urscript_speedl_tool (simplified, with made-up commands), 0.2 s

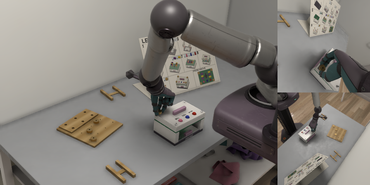R 107 782 1246, 0 100 1, 56 0 83, 17, tips 13 29 124, 24 61 124, 6 62 124, -10 43 56, -22 41 51. Base. Camera 891, 2 49 87, 100 -3 0

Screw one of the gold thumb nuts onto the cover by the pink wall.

speedl(in_tool([0.003, 0.002, 0.000, 0.00, 0.00, 2.08]), a=5)
rq_move(248)
set_thumb([0.000, 0.000, 0.000])
set_index([0.000, 0.000, 0.000])
set_middle([0.000, 0.000, 0.000])
set_ring([0.000, 0.000, 0.000])
set_little([0.000, 0.000, 0.000])
set_base([0.000, 0.000, 0.00])
